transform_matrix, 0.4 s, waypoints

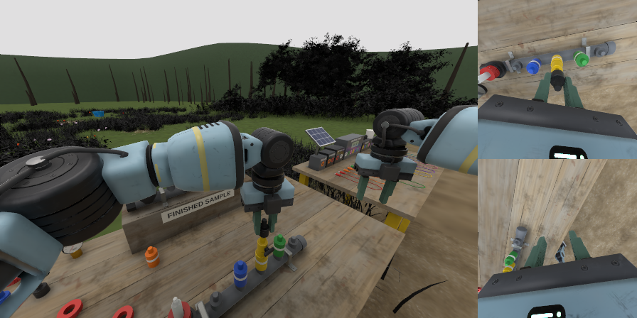R 602 -382 230, 0 -1 -100, -32 -95 1, 45. L 521 -63 197, 0 -1 -100, 20 -98 1, 26. Base. Camera 217 0 500, 93 0 -37, 0 -100 0
right matrix: 0.947 -0.321 -0.004 0.602 -0.321 -0.947 -0.012 -0.382 0.000 0.013 -1.000 0.230; gripper: 0.045
left matrix: 0.979 0.205 -0.001 0.521 0.205 -0.979 -0.008 -0.063 -0.003 0.007 -1.000 0.197; gripper: 0.026
base: 0.000 0.000 0.000

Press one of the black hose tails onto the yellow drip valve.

right matrix: 0.947 -0.321 -0.004 0.602 -0.321 -0.947 -0.012 -0.381 0.000 0.013 -1.000 0.229
left matrix: 0.979 0.204 -0.002 0.521 0.204 -0.979 -0.008 -0.060 -0.003 0.007 -1.000 0.172; gripper: 0.001
